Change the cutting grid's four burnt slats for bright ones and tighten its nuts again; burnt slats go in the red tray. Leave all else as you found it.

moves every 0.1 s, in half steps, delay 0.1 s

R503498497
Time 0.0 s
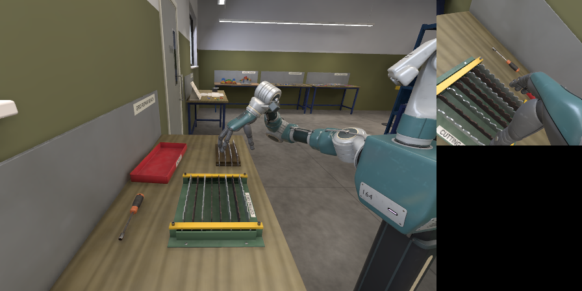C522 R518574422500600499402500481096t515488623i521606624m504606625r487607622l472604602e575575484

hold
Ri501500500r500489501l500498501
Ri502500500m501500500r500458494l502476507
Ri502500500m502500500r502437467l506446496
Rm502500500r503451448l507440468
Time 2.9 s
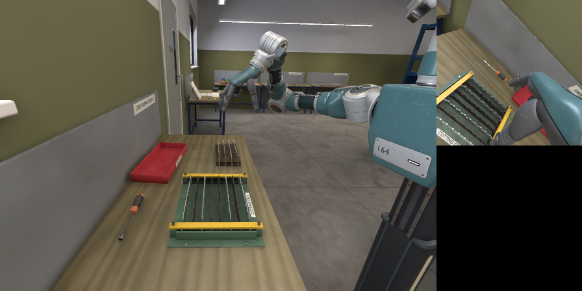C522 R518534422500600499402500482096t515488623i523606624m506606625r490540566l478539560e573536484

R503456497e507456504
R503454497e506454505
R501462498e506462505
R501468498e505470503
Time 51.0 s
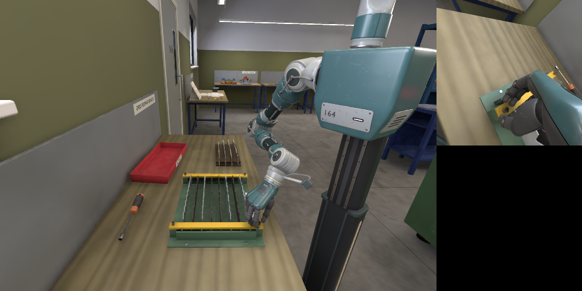C522 R536623383500600500406500467021t515529624i523565625m506565625r490540566l479539559e558577475

R503500497501530502500
hold
hold
hold
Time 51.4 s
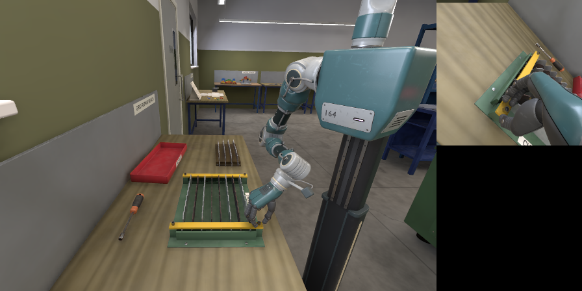C522 R536623384500600500402500480021t515529624i523565625m506565625r490540566l479539559e562580472

hold
hold
R503498497
R501498498
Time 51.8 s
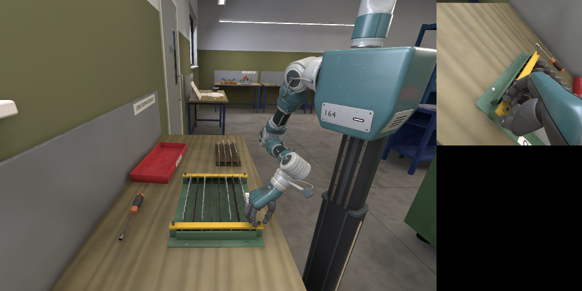C522 R537623383500600500402500480021t515529624i523565625m506565625r490540566l479539559e562580471

hold
R501500498
hold
Rt500503500i500499500m500498500
R502500499t500505500i500496500m500496500
Rm500496500
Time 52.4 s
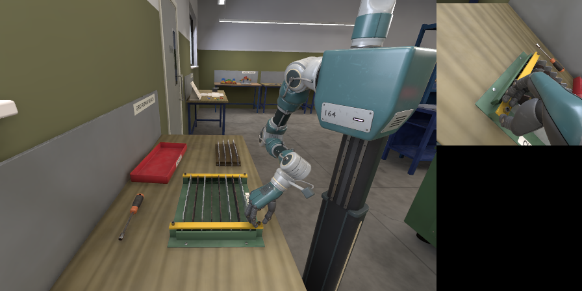C522 R537623383500600500402500480017t515531624i523563625m506563625r490540566l479539559e562580471

R502500501t500504500i500496500m500496500
Rt500504500i500496500m500496500
Rt500504500i500496500m500496500
R501502498500498500500t500504500i500496500m500495500
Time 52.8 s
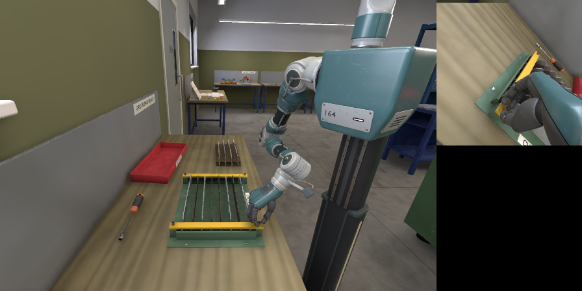C522 R537623383500600500402500480007t515536624i524558625m506558625r490540566l479539559e563580472

R501502498500496500500t500504500i500496500m501500500
R502500499500490500500t500499500i500496500
R501500498502458499500i500495500
R499500498502424499500t500502499i500499500m500498499e411438558
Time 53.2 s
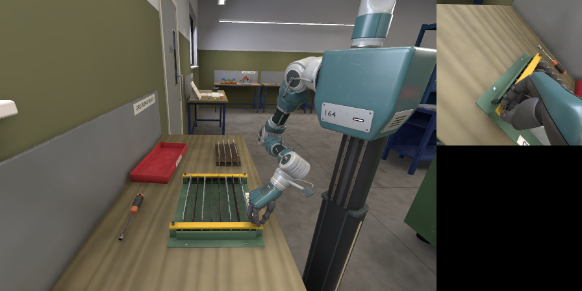C522 R537623383500600501409500458005t515536625i524553625m507559626r490540566l479539559e558577475

R500500500501402498500t501509498i499499499m499495498r500500499l500500499
R500500500501394498500t501514496i499497498m499494498r500500497l500500497
R499500498499392498500t500516495i499495498m499493498l501500497
R499498498499392498500t499514495r500500497
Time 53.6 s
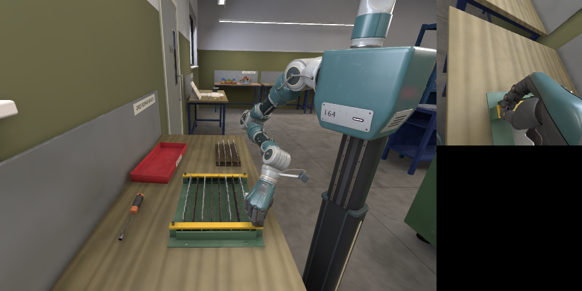C522 R538623383500600501456501410000t518540624i523550624m506556625r490540564l479540557e535560485

R497498497499400498500t498513495i500499499m500494497r500500497l501501498
R496498495499410498500t497512495m500493496r500500497l500500498
R496498495499416498500t496512495r500500497l500500498
R496498495499418498500t494512495m500494497r500500497l500500498
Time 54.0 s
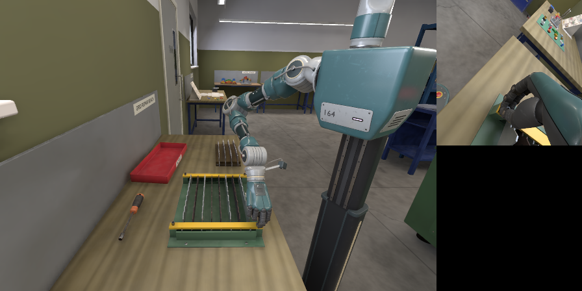C522 R538623383500600501525501403000t519540624i523550623m506556625r490540560l479540554e517546481

R496498495499416498500
R498498492499414498500r500501498l500501498
R500498492499408498500
R500498492499398498500t493512495
